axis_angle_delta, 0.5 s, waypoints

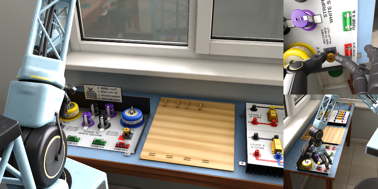R 505 374 57, -4 -1 -100, -100 -8 5, 17, tips 0 -22 175, 30 95 176, 0 19 177, -30 96 176. Base. Camera -294 -512 841, 73 44 -52, 49 -87 -4

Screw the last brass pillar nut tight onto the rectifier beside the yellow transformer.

position: -0.2 1.2 -0.5; rotation: 0.17 -0.04 0.98 3.5; gripper: 0.3; thumb: 0.0 1.8 -0.7; index: 0.0 0.0 0.0; middle: 0.0 -2.7 -1.2; ring: 0.0 0.0 0.0
base: 0.0 0.0 0.0
